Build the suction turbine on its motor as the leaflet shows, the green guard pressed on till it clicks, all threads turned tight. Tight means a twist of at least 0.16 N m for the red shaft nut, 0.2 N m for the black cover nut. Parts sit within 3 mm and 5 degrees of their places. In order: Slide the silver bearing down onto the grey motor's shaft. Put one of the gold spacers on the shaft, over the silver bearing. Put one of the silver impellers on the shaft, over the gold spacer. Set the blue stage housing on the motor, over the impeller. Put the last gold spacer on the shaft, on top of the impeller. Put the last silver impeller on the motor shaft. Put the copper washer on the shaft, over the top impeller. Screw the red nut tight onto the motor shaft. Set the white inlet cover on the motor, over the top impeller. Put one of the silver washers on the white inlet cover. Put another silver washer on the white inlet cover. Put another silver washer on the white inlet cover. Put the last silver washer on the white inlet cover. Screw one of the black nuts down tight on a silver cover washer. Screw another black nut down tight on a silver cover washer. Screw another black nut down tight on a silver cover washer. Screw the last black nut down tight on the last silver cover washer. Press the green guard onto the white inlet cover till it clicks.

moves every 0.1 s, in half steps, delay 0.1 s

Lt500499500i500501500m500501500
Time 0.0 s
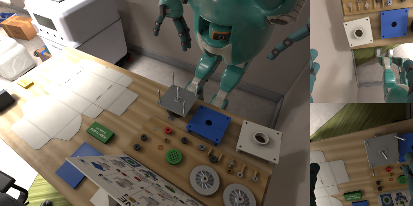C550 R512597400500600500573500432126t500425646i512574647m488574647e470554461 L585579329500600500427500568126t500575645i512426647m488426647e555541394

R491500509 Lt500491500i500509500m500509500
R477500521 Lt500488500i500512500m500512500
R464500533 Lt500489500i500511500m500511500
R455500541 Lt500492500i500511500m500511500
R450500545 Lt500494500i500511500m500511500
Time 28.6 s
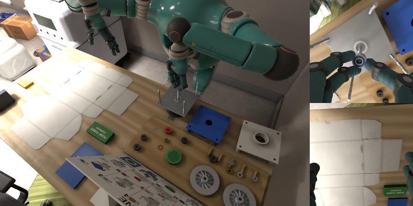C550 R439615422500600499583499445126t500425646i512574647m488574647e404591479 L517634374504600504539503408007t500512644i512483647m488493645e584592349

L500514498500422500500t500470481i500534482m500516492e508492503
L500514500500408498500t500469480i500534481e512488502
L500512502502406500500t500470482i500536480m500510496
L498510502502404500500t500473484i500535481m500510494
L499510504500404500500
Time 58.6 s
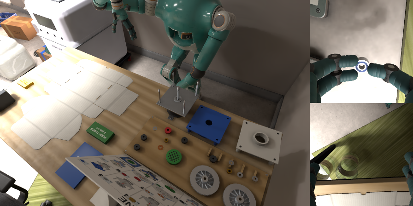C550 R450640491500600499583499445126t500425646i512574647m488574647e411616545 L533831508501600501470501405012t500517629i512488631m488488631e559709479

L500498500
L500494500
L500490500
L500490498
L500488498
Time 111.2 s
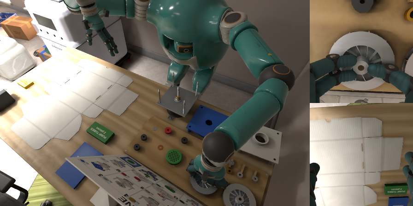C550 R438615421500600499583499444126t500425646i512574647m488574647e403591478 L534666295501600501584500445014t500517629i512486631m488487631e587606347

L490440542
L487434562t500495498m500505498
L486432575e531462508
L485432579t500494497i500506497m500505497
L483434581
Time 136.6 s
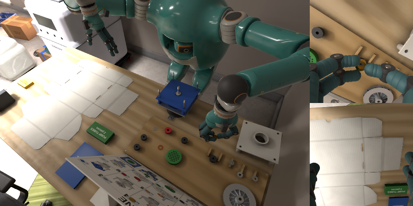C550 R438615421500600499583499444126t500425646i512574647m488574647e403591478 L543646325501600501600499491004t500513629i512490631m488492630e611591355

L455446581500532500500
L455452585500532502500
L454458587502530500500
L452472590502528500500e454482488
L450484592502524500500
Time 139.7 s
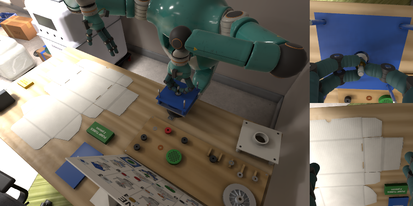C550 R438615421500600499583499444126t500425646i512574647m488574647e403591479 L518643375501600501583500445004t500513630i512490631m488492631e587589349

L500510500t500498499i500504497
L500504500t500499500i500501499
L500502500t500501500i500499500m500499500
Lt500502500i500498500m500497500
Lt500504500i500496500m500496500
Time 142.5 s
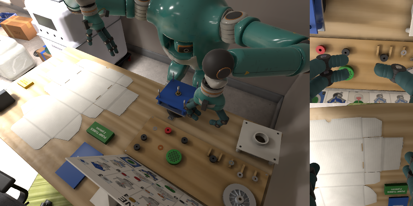C550 R438615421500600499583499444126t500425646i512574647m488574647e403591479 L536636330500600502583501445034t500526630i512475631m488476631e605590353

L536540412e497510496
L536542414e495508497
L536540414
L536540412
L536540412
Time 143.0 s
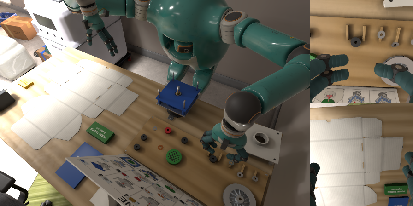C550 R438615421500600499583499444126t500425646i512574647m488574647e403591478 L546647306500600502583501445034t500526630i512475631m488476631e605593352

L536540412
L535540416
L531536421
L524528440
L515518460
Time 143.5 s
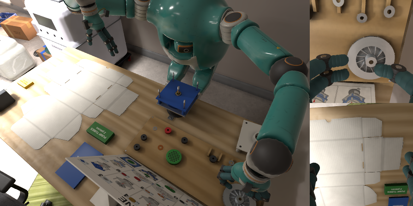C550 R438615421500600499583499444126t500425646i512574647m488574647e403591478 L556658283500600502583501445034t500526630i512475631m488476631e593601348

L507508479
hold
hold
hold
L500514500
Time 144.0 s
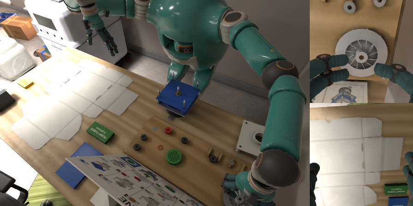C550 R438615421500600499583499444126t500425646i512574647m488574647e403591478 L558660279500600501583500445034t500526630i512475631m488476631e588602347

L500526500
L498530502
L500526500
L500520500
L500514500t500494500i500505500m500505500
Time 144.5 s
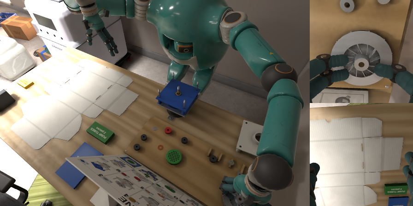C550 R438615421500600499583499444126t500425646i512574647m488574647e403591478 L558666279500600501583500445034t500526630i512475631m488476631e588605347

L500510500i500506500
Lt500495500m500506500
L500502500t500497500i500506500m500506500
Li500506500m500506500
Lt500498500i500506500m500506500
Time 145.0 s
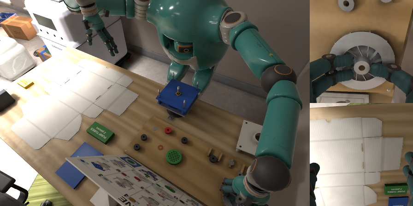C550 R438615421500600499583499444126t500425646i512574647m488574647e403591478 L558668279500600501583500445020t500520630i512482631m488483631e588606347

Lt500502500i500506500m500506500
Li500506500m500506500
Lt500500499i500501499m500501499
Lt500495498i500501498m500501498
Lt500492497i500501498m500502498
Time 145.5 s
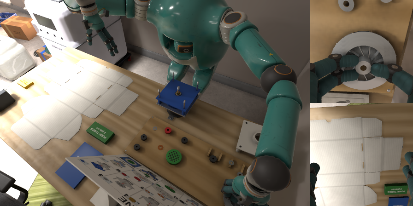C550 R438615421500600499583499444126t500425646i512574647m488574647e403591478 L558668279500600501583500445015t500521630i512488631m488489631e588606347

Lt500492497i500504498m500504498
Lt500494497
L500498500t500493497i500506497m500506497
L500488500
L498476502
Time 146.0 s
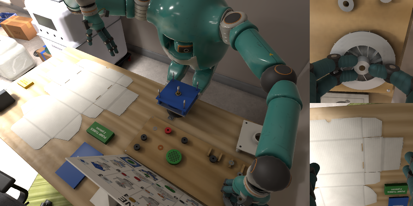C550 R438615421500600499583499444126t500425646i512574647m488574647e403591478 L558668279500600501583500445013t500518629i512487631m488488631e588606347

L491462521e523472503
L482452543
L475448564
L466450577
L465452582
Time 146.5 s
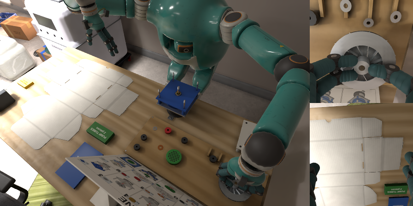C550 R438615421500600499583499444126t500425646i512574647m488574647e403591478 L553656290500600500583500445013t500518629i512487631m488488631e597600349

L463454584
L465454584
L465454584
L463452584e505476505
L463454582e503476506
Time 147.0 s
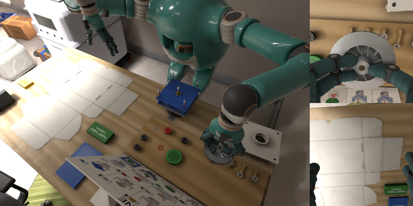C550 R438615421500600499583499444126t500425646i512574647m488574647e403591478 L543643313500600500583500445013t500518629i512487631m488488631e606594352

L463454584
L465454584
L463458584502500500500
L462466586
L462476588
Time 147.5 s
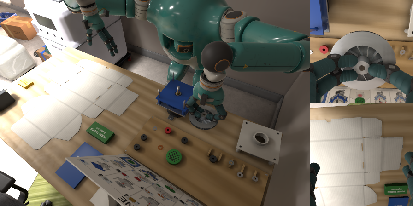C550 R438615421500600499583499444126t500425646i512574647m488574647e403591479 L533631337501600501583500445013t500518629i512487631m488488631e605588353

L462486592e471488494
L461494592e467488493
L461498592e458488492
L462500590e454488492
L465502584
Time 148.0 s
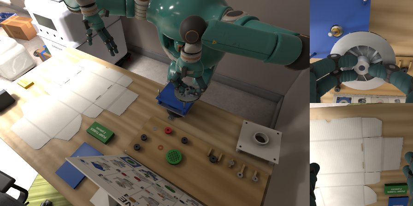C550 R438615421500600499583499444126t500425646i512574647m488574647e403591479 L523628362501600501583499445013t500518629i512487631m488488631e596585351

L472502562
L482502541
L491502519
hold
L500500500
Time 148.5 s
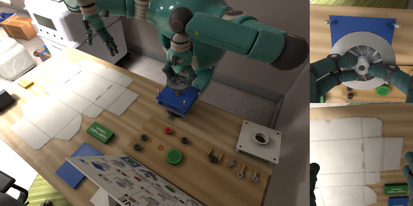C550 R438615421500600499583499444126t500425646i512574647m488574647e403591479 L518629375501600501583500445013t500518629i512487631m488488631e586584350

hold
L500502500
L498510500t500494499i500507497m500507497
L498520500
L498522500
L500520500
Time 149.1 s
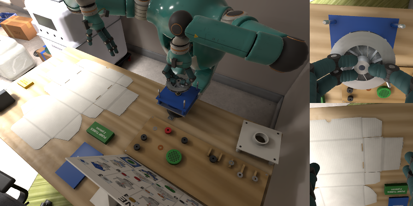C550 R438615421500600499583499444126t500425646i512574647m488574647e403591479 L517632375501600501583500445013t500518630i512487631m488488631e586585350

L500516500t500496498i500505497m500505497
L500510500
L500506500
L500506500
hold
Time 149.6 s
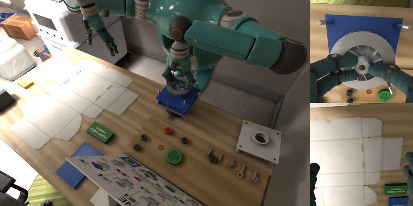C550 R438615421500600499583499444126t500425646i512574647m488574647e403591479 L517635375501600501583500445013t500518630i512487631m488488631e586586349

L500502500
hold
hold
L500510500
L500522500
L502526500
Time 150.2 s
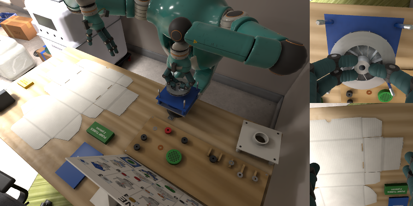C550 R438615421500600499583499444126t500425646i512574647m488574647e403591479 L517636375501600501583500445013t500518630i512487631m488488631e586587349

L500524500
L500518500
L500510500t500497499i500504498m500504498
Lt500499499i500501499m500501499
Lt500501500i500499500m500499500
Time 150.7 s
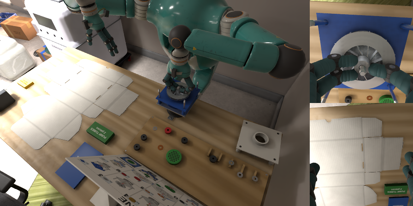C550 R438615421500600499583499444126t500425646i512574647m488574647e403591479 L517642375501600501583500445013t500519630i512487631m488488631e586590348

L500500500t500502500i500498500m500498500
Lt500503500i500496500m500496500
Lt500504500i500495500m500495500
Lt500508500i500489500m500488500
Lt500505500
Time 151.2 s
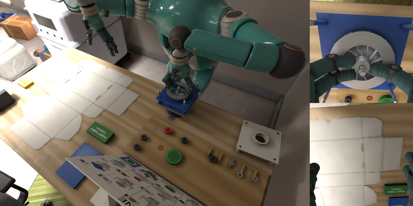C550 R438615421500600499583499444126t500425646i512574647m488574647e403591479 L517642375501600501583500445021t500522630i512484631m488485631e586590348

Li500494499m500493499
Lt500500499
hold
Lt500499500
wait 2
L500484500
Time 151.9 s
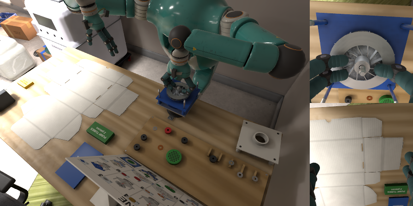C550 R438615421500600499583499444126t500425646i512574647m488574647e403591479 L517642375501600501583500445034t500526630i512475630m488475631e586590348

L499464496t500498499i500502500m500502500
L491452481500494500500t500499500e497472506
L483450462500488500500t500498499e493476505
L475466435500482500500t500501500i500500501m500500501e488494500
L466488414500478500500t500500501m500501500e479504497
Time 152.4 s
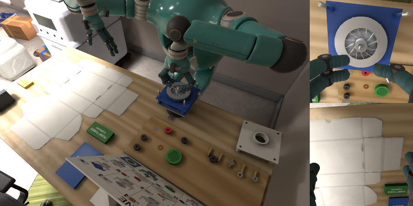C550 R438615421500600499583499444126t500425646i512574647m488574647e403591478 L515631369501600501587500450031t500525629i512477630m488476630e586585349

L463512408500474500500t500500501m500501500e473510496
L463528412500470500500m500500499e475514495
L466548420498468500500
L470566428498468500500
L473576435498468500500i500501499
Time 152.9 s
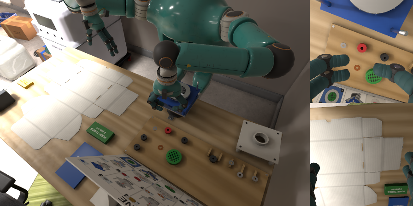C550 R438615421500600499583499444126t500425646i512574647m488574647e403591479 L505639345501600502597499475031t500525630i512476631m488477630e579589348

L473578439498470502500m500500501
L476576441498474502500
L478572445498478500500
L484556458498484500500
L488536473498492500500
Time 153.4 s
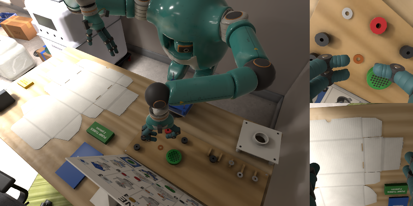C550 R438615421500600499583499444126t500425646i512574647m488574647e403591479 L498660329501600502600499500031t500525630i512477630m488476631e571600347

L494516487
hold
L500500500
L500500500
L500502500
L500514500
